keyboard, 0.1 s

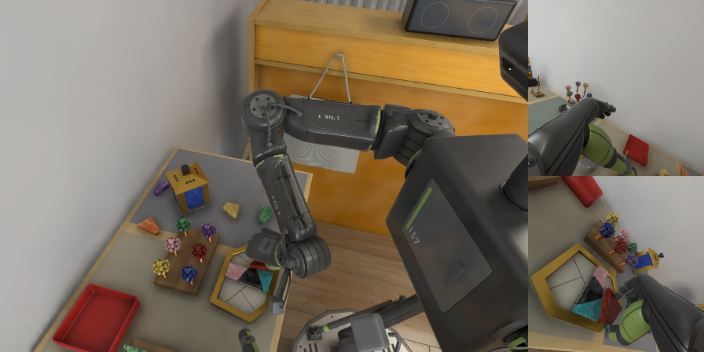R 26 700 390, 15 94 30, -89 -1 46, 30, tips 16 16 124, 15 76 125, 7 45 62, -10 43 56, -22 42 51. L -58 410 99, -56 55 63, 82 24 52, 96, tips 15 12 123, 21 -106 124, 4 -106 125, -13 -107 122, -28 -104 102. Base. Camera 755, 2 72 70, 100 -3 0

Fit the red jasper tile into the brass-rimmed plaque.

R> a1 w1 x15
